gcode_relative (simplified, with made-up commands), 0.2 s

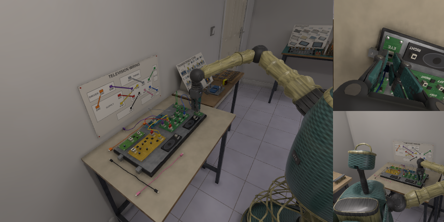R 621 -445 79, -1 0 -100, 43 90 0, 13. Base. Camera 584 549 718, 20 -81 -55, -98 -20 -7

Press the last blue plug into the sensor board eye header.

G91 G1 X-5.0 Y2.9 Z-5.4 A0.0 B0.0 C0.0 S10.1
